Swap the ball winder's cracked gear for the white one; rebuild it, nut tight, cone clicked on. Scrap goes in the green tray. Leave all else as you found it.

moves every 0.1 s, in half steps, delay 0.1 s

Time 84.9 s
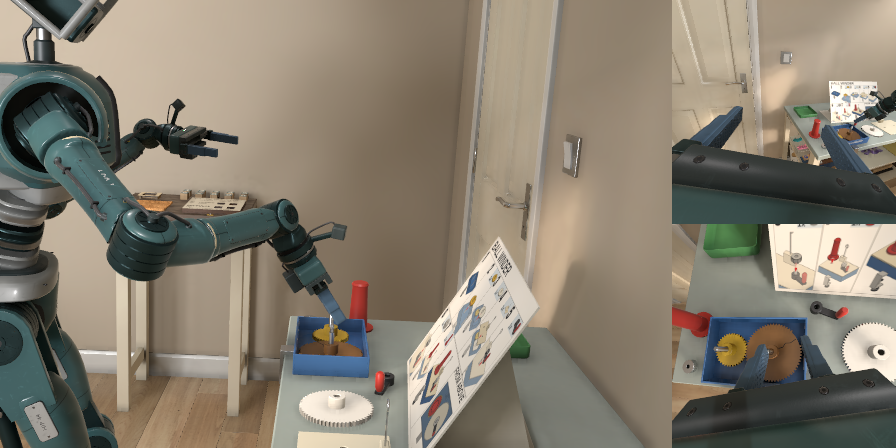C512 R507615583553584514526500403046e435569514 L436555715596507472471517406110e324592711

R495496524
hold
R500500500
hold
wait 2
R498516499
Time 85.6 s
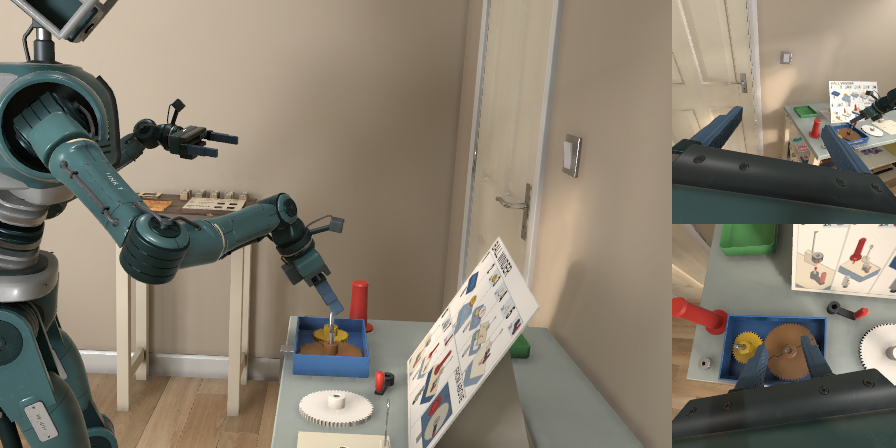C512 R506614590553584515528500404046e438571518 L436555715596507472471517406110e324593711

R498532499
R496550499
R497558497502500501500
R499560498
R502552501
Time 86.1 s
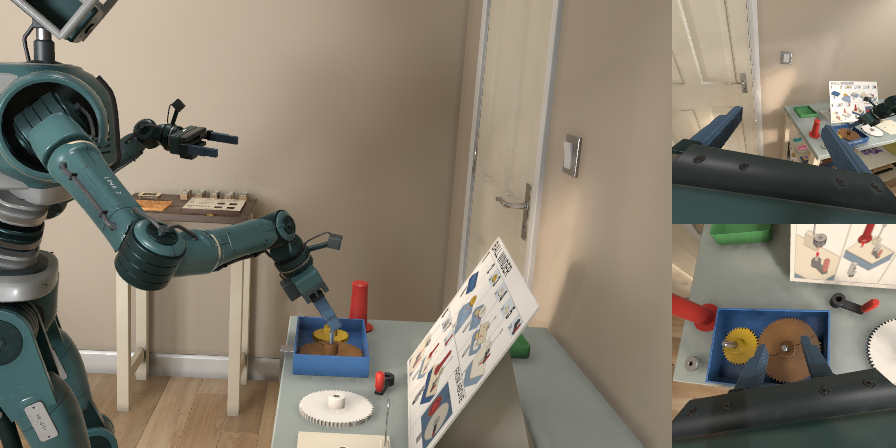C512 R506625589552584515528500404046e435575519 L436555715596507472471517406110e324593711

R504544501
R504534501
R502520501
hold
hold
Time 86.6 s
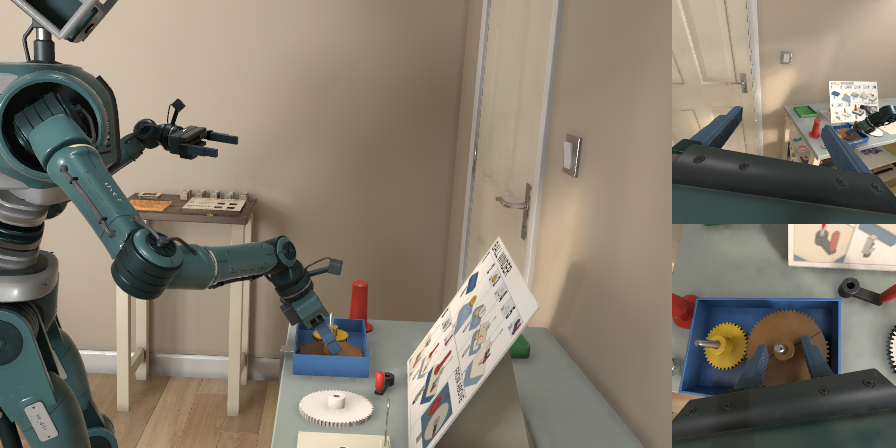C512 R506634590552584515528500404046e434577521 L436555715596507472471517406110e324593711

R500498500501500498467
hold
R502500501500500500500
hold
hold
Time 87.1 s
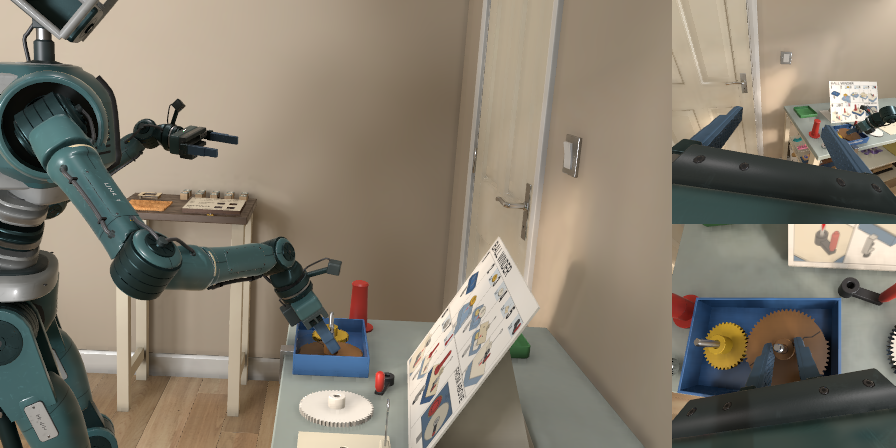C512 R506634590553583516528500404027e434577521 L436555715596507472471517406110e324593711

hold
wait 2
R501484498
R501466498
R501446498
R501434498
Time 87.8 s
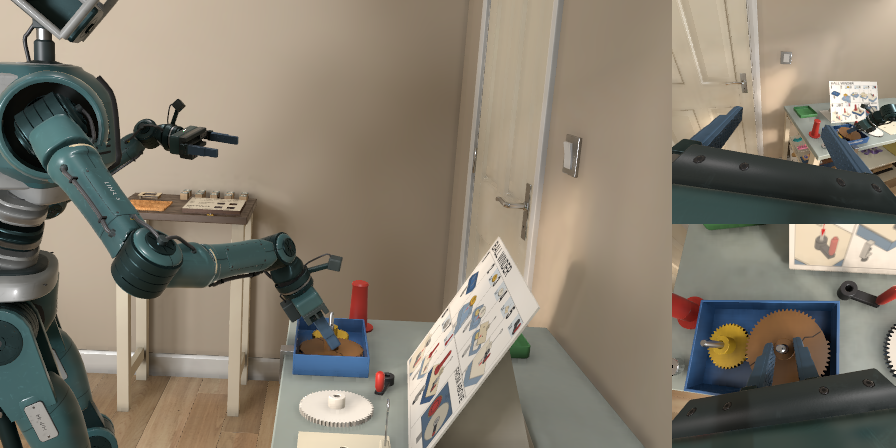C512 R506630590553584516528501404026e435575520 L436555715596507472471517406110e324593711

R501428498
R501426498
R498422501
R500416500
R500412500e520464496
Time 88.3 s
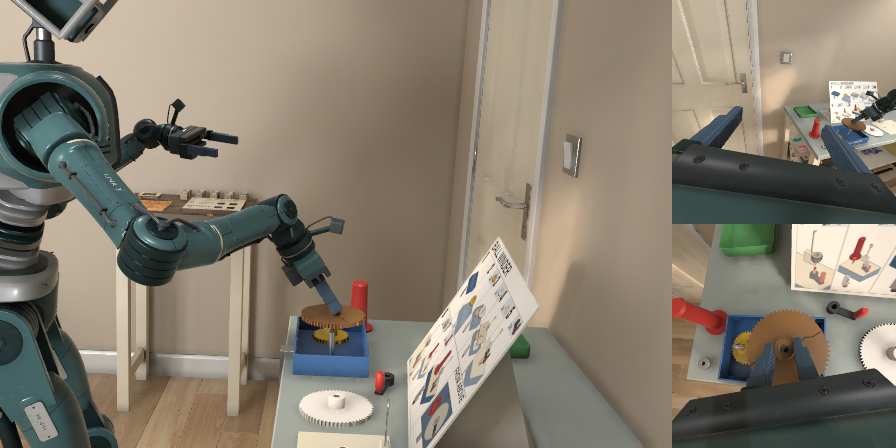C512 R506610590553583516528500404026e438569517 L436555715596507472471517406110e324593711

R500414500
R500430500
R500452500
R500476500
hold
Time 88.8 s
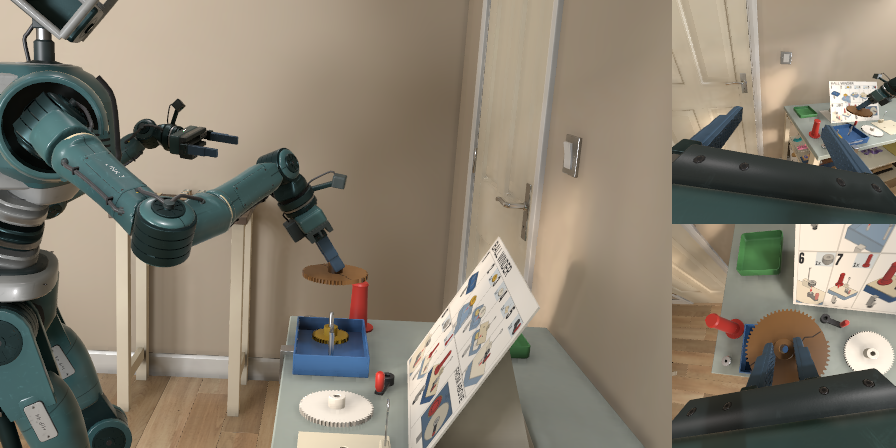C512 R506593590553584516528501404026e441563517 L436555715596507472471517406110e324593711

hold
B501500501
B507502510
B518505526
B531509544
R503502505 B541511557
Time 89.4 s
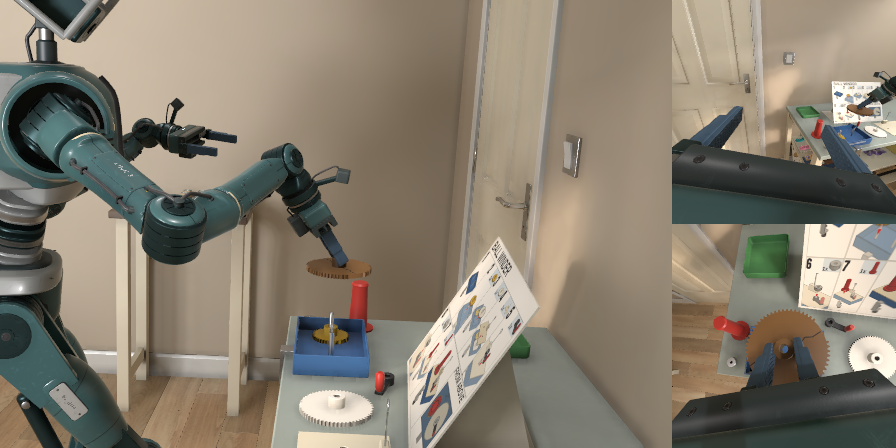C512 R509592596552583518531501405026e447563522 L435554718597507475474518405110e323593712

B546513564
R499500502498500499500 B546513564
B541512557
B532509545
B520506529
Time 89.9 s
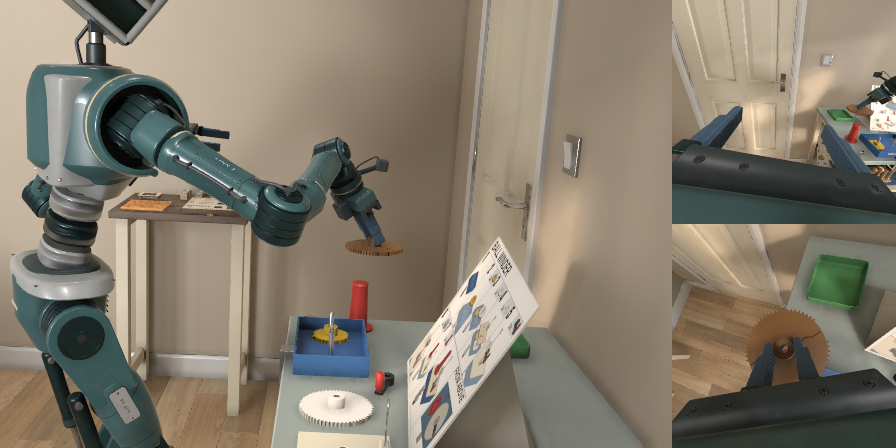C512 R529592649547584528552500415026e488563564 L428555750600507498497517402110e320593717

hold
hold
hold
hold
hold
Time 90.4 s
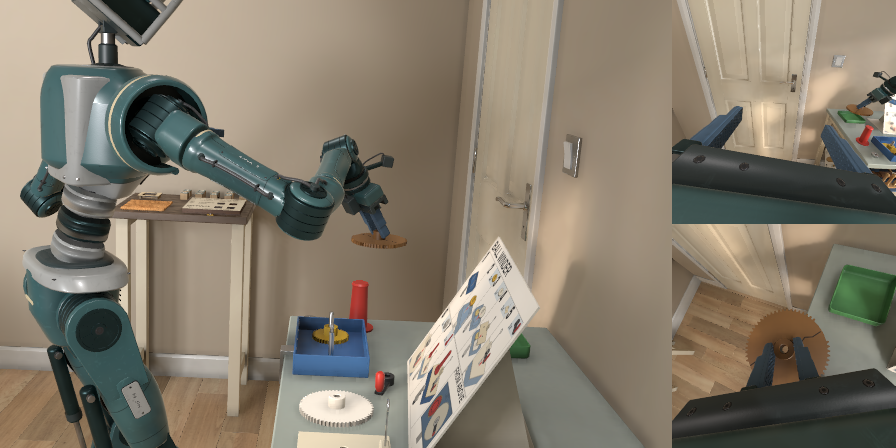C512 R530592655546584530555500416026e490563568 L426555754600507501500517402110e320593717

hold
hold
R514508489500502500500
R531518480500504500500
R552532466500506500500
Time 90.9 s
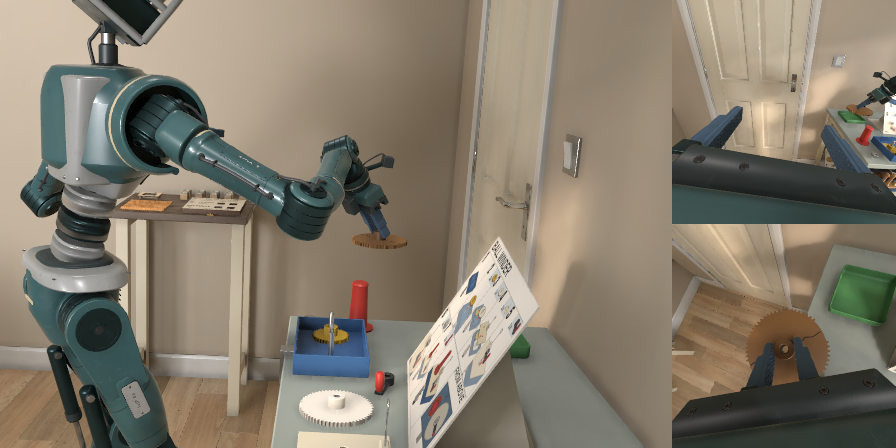C512 R532593654546584530554500416026e490563566 L426555754600507501500517401110e320593717

R566542453500508500500
R577548446500508500500
R581548445501508498500
R582550443501510498500
R582550443500510500500
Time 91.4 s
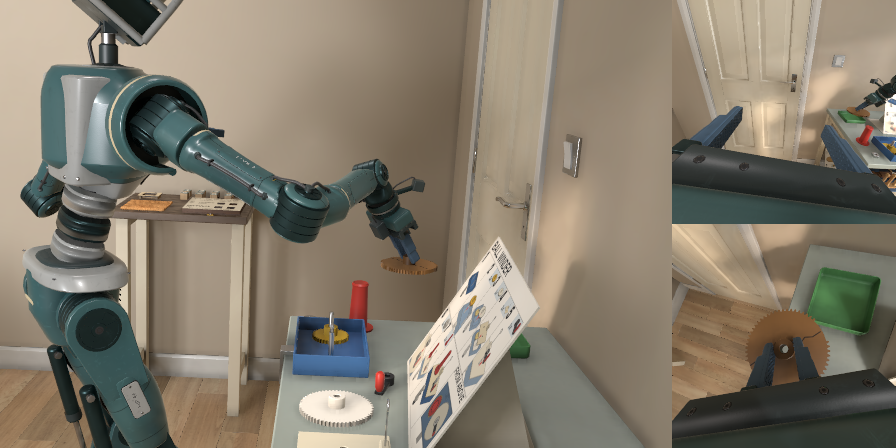C512 R549604643548584527549500413026e488563562 L426555754600507501500517401110e320593717

R582550443500510500500
R581550445501510498500
R579548446501508498500
R574544449501508498500
R558534461500506500500
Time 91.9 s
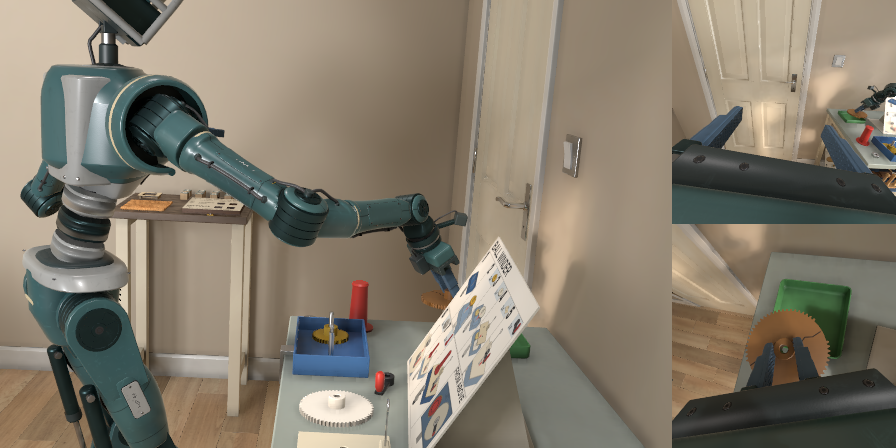C512 R572619626550584523541500409026e488566566 L426555754600507501500517401110e320593717

R539524474500504500500
R520510487
R507502496501502498500
hold
hold
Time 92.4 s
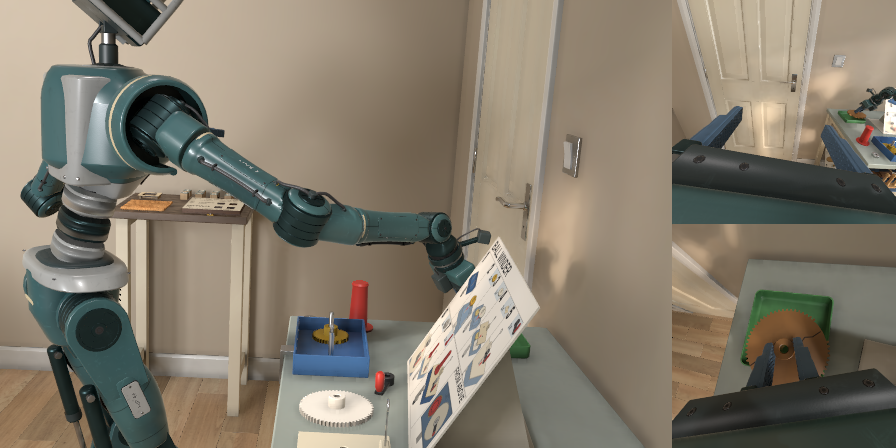C512 R579623621551583521538500408026e489566569 L426555754600507501500517401110e320593717

hold
R513504504
R529508509
R538516513
R538522511
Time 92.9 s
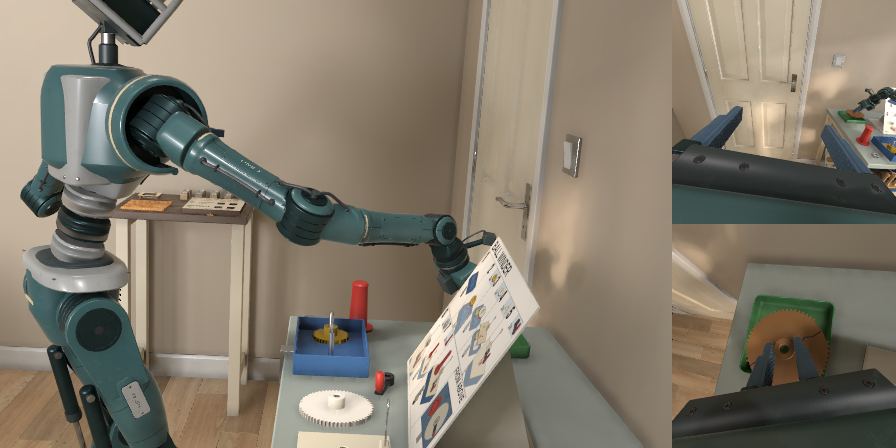C512 R583625622551583521538500408026e490566573 L426555754600507501500517401110e320593717

R527526508
R513528504
R504530501
R502530501
R502530501
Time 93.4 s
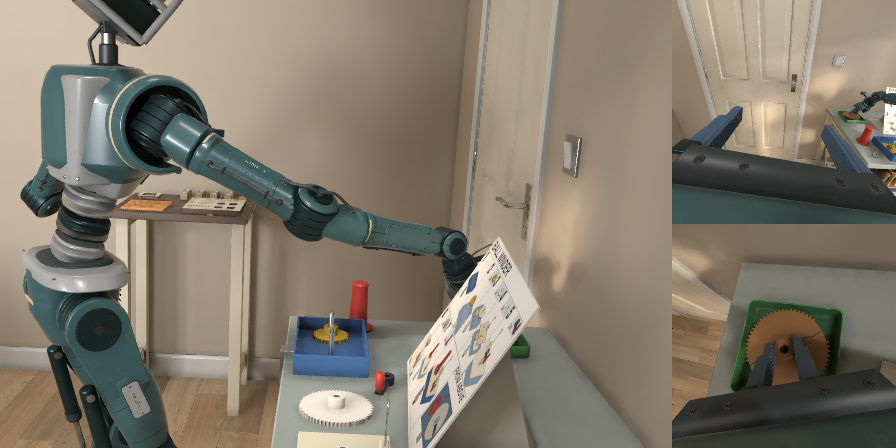C512 R588633623551584521538500408026e492568586 L426555754600507501500517401110e320593717

R502524501
R500514500
hold
hold
R500504500500500500519
hold
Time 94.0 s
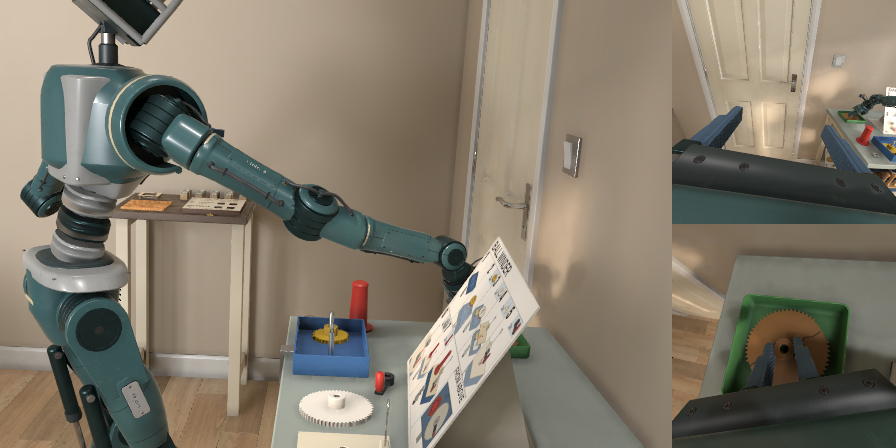C512 R588636624551584521538500408026e492568589 L426555754600507501500517401110e320593717

R501502498
hold
hold
hold
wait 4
R498500499
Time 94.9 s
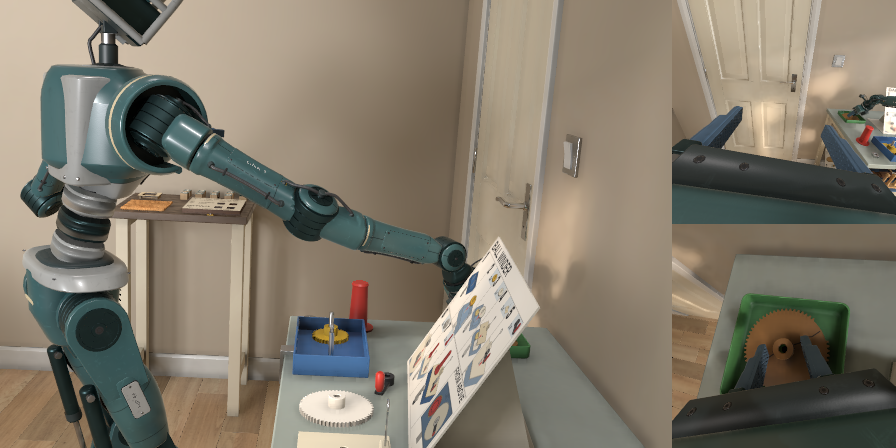C512 R588637623551583521538500408045e492568589 L426555754600507501500517401110e320593717

hold
hold
hold
R500484500
R500468500
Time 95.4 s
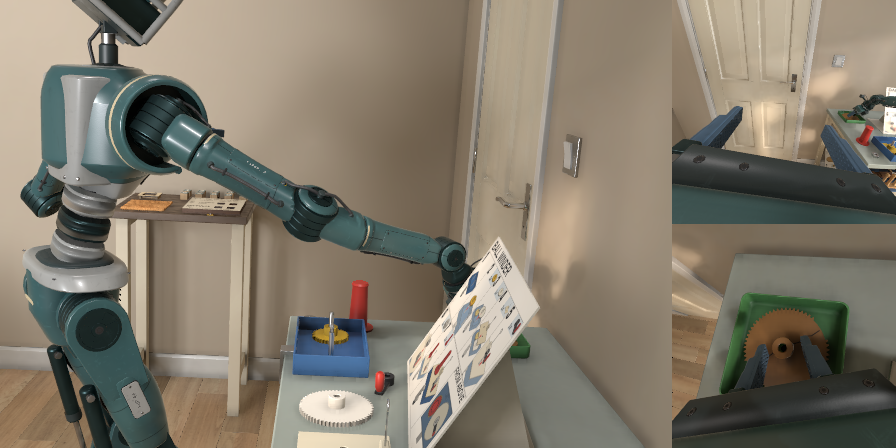C512 R588637623551584521538500408045e492568588 L426555754600507501500517401110e320593717

R495456496
R485452493
R461456484499502502500
R437466475499504502500
R418472467
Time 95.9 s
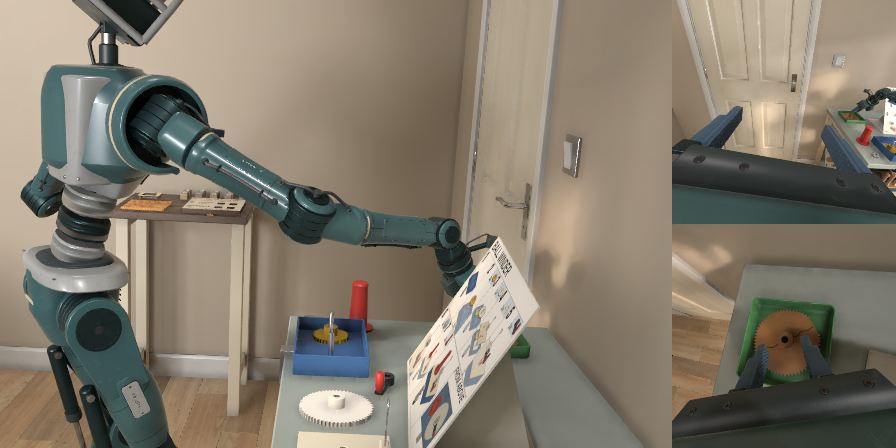C512 R580624620551584520537500407045e490566570 L426555754600507501500517401110e320593717

R410472465500504500500
R407472462499504502500
R409472462501504502500
R412474465501504502500
R418476467499504502500
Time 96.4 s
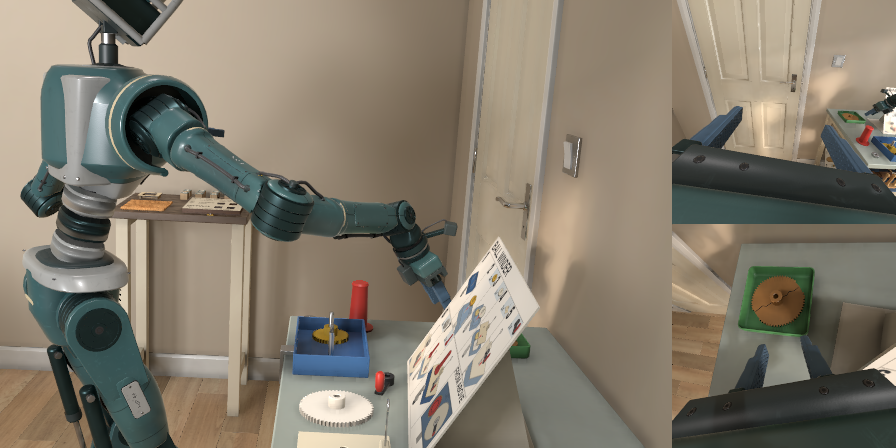C512 R557616611552583518533500406045e480557545 L426555754600507501500517401110e320593717

R437480475499504502500
R457486483
R478494491
hold
hold
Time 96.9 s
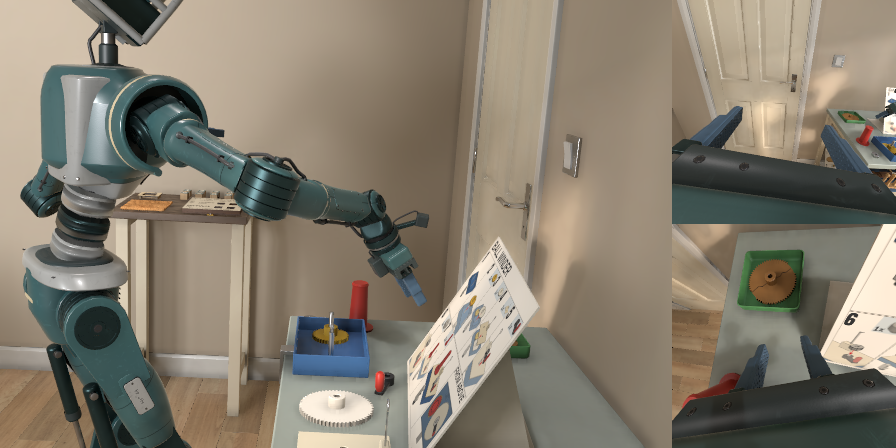C512 R546613607552584517532500405045e476549538 L426555754600507501500517401110e320593717

hold
B496499495
B487497483
B475495465
B463493449
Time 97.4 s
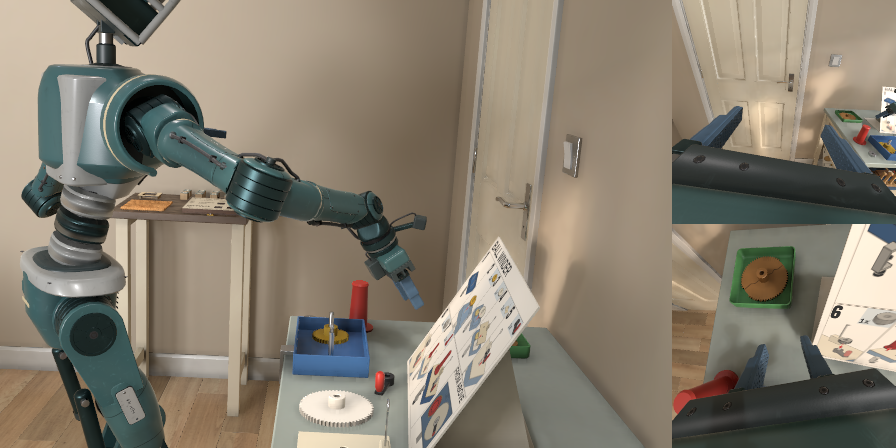C512 R542613596552584514527500404045e468550530 L429555748600507496495517402110e321593716

B456492439
B453492436
B455493438
B462494448
B474495463
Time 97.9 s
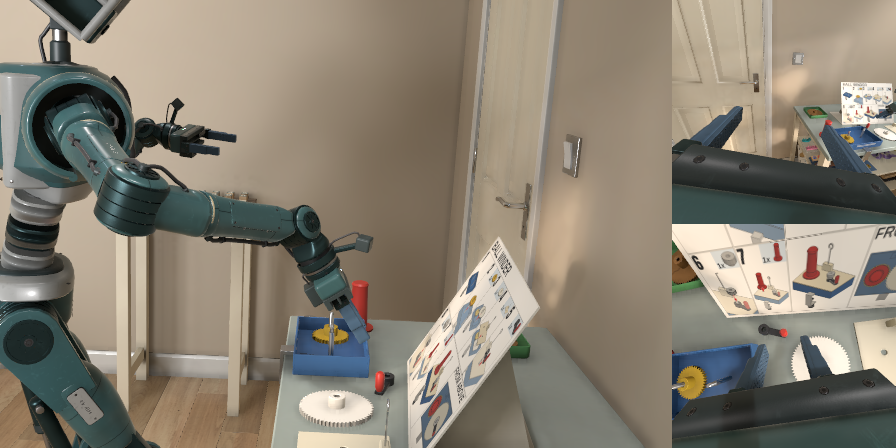C512 R512613545555584503505500400045e426549497 L435555719597507475474517405110e323593712

B487497481
hold
hold
hold
hold
